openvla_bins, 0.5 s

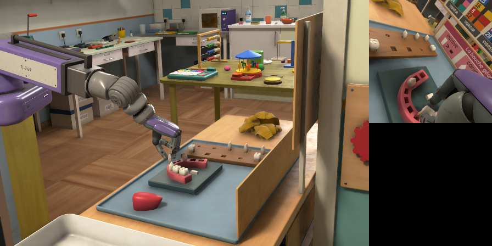R -45 95 1243, 5 95 30, 99 -7 7, 0, tips 15 40 121, 16 61 122, 7 32 71, -8 29 64, -17 31 57. Base. Camera 539, -5 -95 -30

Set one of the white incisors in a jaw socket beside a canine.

128 131 129 128 126 128 0 128 128 128 128 128 128 128 128 128 128 128 128 128 128 128 128 128 128
